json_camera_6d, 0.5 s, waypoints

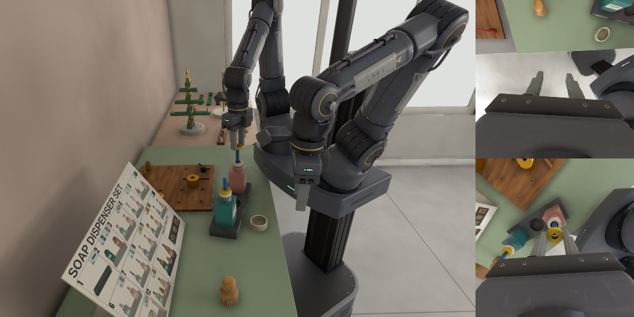R 0 -49 988, 0 87 50, 61 -40 69, 32. L 136 84 631, 0 86 50, 11 -50 86, 46. Base. Camera 672, 0 -86 -50
{"right": {"position": [0.000, -0.049, 0.988], "rotation": [-0.794, -0.305, 0.526, 0.608, -0.399, 0.687], "gripper": 0.032}, "left": {"position": [0.136, 0.084, 0.631], "rotation": [-0.994, -0.057, 0.095, 0.111, -0.502, 0.858], "gripper": 0.046}, "base": [0.000, 0.000, 0.000]}

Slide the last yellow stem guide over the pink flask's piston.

{"right": {"position": [0.000, -0.008, 1.010], "rotation": [-0.794, -0.305, 0.526, 0.608, -0.399, 0.687], "gripper": 0.027}, "left": {"position": [0.136, 0.085, 0.631], "rotation": [-0.994, -0.056, 0.096, 0.111, -0.501, 0.858], "gripper": 0.046}, "base": [0.000, 0.000, 0.000]}
